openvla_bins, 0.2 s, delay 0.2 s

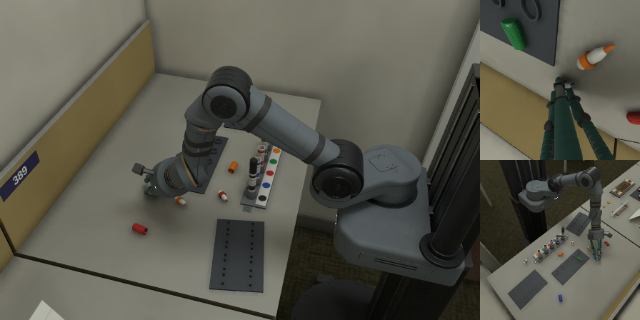R -256 75 1308, -49 17 86, 46 89 8, 25. Base. Camera 1705, 3 -75 -66

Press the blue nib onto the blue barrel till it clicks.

136 121 127 111 137 141 44 128 128 128
